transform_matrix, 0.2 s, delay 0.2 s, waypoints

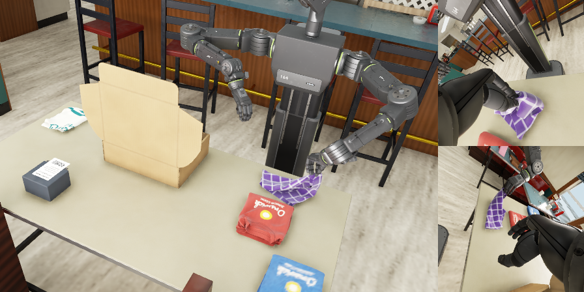R 351 -157 232, 0 0 -100, 53 85 0, 45, tips 13 11 105, 17 68 106, 4 68 105, -10 69 102, -23 70 91. L 438 194 134, -2 -2 -100, 78 63 -2, 0, tips 11 -31 105, 17 -40 105, 2 -42 106, -10 -38 102, -23 -40 92. Base. Camera 1671 240 1031, -77 -28 -58, -40 91 9
right matrix: -0.849 0.528 0.001 0.351 0.528 0.849 0.001 -0.157 0.000 0.001 -1.000 0.232; gripper: 0.045; thumb: 0.013 0.011 0.105; index: 0.017 0.068 0.106; middle: 0.004 0.068 0.105; ring: -0.010 0.069 0.102; little: -0.023 0.070 0.091
left matrix: -0.630 0.776 -0.017 0.438 0.776 0.630 -0.016 0.194 -0.001 -0.023 -1.000 0.134; gripper: 0.000; thumb: 0.011 -0.031 0.105; index: 0.017 -0.040 0.105; middle: 0.002 -0.042 0.106; ring: -0.010 -0.038 0.102; little: -0.023 -0.040 0.092
base: 0.000 0.000 0.000

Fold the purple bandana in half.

right matrix: -0.849 0.528 -0.003 0.350 0.528 0.849 0.000 -0.157 0.002 -0.002 -1.000 0.232; thumb: 0.013 0.010 0.105; index: 0.018 0.068 0.106; middle: 0.003 0.068 0.105; little: -0.024 0.071 0.092
left matrix: -0.701 0.707 -0.093 0.435 0.713 0.695 -0.090 0.230 0.001 -0.129 -0.992 0.096; thumb: 0.015 -0.055 0.094; index: 0.016 -0.027 0.099; middle: 0.004 -0.034 0.102
